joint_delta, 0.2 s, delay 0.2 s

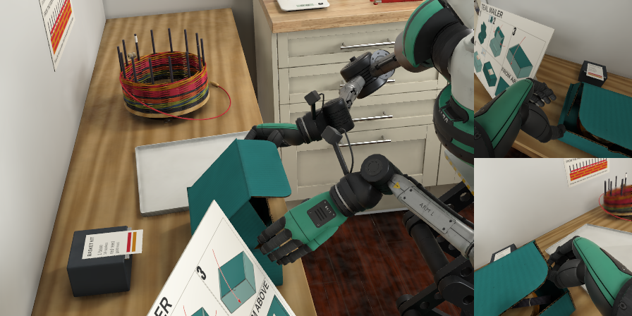R joints 41 50 -57 134 -12 -78 135, 520 -106 135, 67 50 -55, 66 -74 13, 4, tips 18 38 125, 21 61 127, 4 53 126, -12 55 122, -28 50 109. L joints 43 68 -46 140 23 -71 121, 490 154 143, 41 -54 -74, -79 -61 1, 52, tips 15 -13 124, 21 -80 125, 4 -81 125, -12 -81 122, -28 -83 109. Torso joints 204. Base. Camera 607 1091 856, -5 -86 -51, -99 9 -6

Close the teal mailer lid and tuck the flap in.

R500501500499501503500496t499505499i499492498m500499500r500500500l500501500 L695444546413808379210499t500500500i500500500r500500500l500500500 B500500500
